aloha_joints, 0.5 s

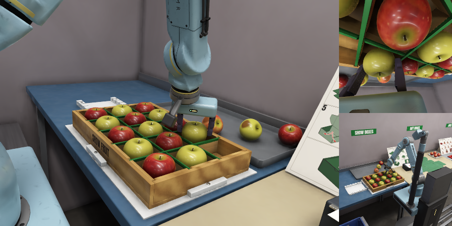R joints 8 35 21 124 -9 9 -32, 510 106 69, 22 22 -95, -70 71 0, 64. Torso joints 486. Base. Camera 106 -357 299, 58 75 -30, 80 -59 8
[0.133, 0.608, 0.365, 2.172, -0.165, 0.160, -0.552, 0.89, 0.486, 0.000, 0.000, 0.000]

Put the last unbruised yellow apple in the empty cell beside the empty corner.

[0.118, 0.642, 0.343, 2.174, -0.162, 0.117, -0.541, 0.83, 0.486, 0.000, 0.000, 0.000]
